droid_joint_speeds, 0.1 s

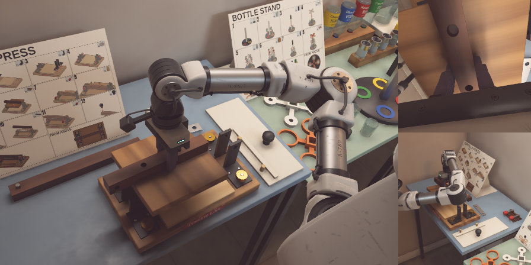R joints 45 102 -77 117 -67 98 -18, 615 111 949, -10 0 -99, 99 6 -10, 32. Torso joints 558. Base. Camera 145 398 1666, 53 -41 -74, -50 -86 12

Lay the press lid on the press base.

[0.27, -0.15, -0.13, 0.11, -0.15, -0.02, -0.21, 0.99, 0.004, 0.000, 0.000, 0.00]
